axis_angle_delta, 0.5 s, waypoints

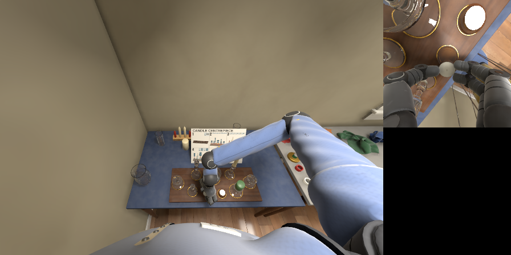R 387 -103 64, 0 0 -100, -88 -48 0, 27, tips 0 -27 159, 15 22 160, -15 23 160. Base. Camera 136 -7 984, 68 0 -74, -1 -100 0

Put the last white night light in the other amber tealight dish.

position: 0.8 -1.3 -0.5; gripper: 1.3; thumb: 0.0 0.6 -0.3; index: 0.0 -0.5 -0.2; middle: 0.0 -0.4 -0.2
base: 0.0 0.0 0.0
